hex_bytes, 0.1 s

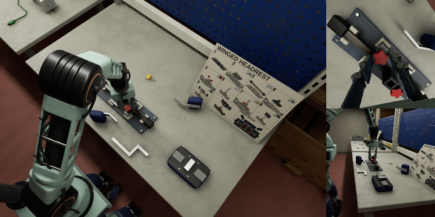R -166 896 447, 0 100 0, -95 -1 -30, 40. Base. Camera 1830, 0 90 44, 100 0 0

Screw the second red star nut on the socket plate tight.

80080980280380955BA6D800800800
